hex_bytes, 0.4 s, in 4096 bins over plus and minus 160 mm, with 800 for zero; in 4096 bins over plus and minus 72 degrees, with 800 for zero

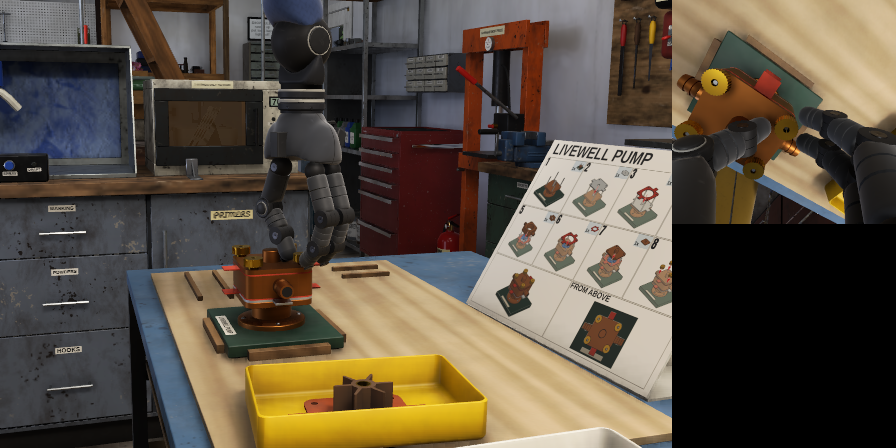R -43 197 1003, 0 100 0, 76 0 -65, 27, tips 0 -25 176, 15 24 178, -15 24 178. Base. Camera 331, 0 16 99, 100 -1 0

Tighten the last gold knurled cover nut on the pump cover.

7EF7FD802801800360D20800800800800800800800800800800800800
